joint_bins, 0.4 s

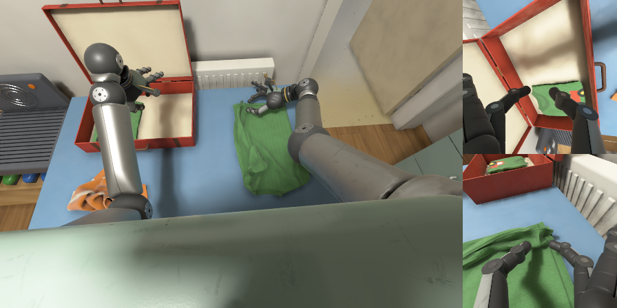R joints 46 -10 69 39 -32 -87 3, 678 -133 38, 21 81 -55, 97 -26 -1, 28, tips 0 -23 145, 23 102 129, 0 22 147, -23 103 129. L joints 20 -2 5 104 -7 -104 -24, 616 253 179, 33 0 -94, -85 43 -30, 30, tips 0 25 145, 23 -103 129, 0 -23 146, -23 -103 129. Torso joints 749. Base. Head -5 64. Camera 117 -5 734, 43 -4 -90, -8 -100 0

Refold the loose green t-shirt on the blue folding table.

124 120 114 172 123 105 143 58 128 128 128 128 128 128 128 128 128 128 128 128 128 128 128 128 128 128 128 61 128 128 128 128 128 128 128 128 128 128 128 128 128 128 128 128 128 128
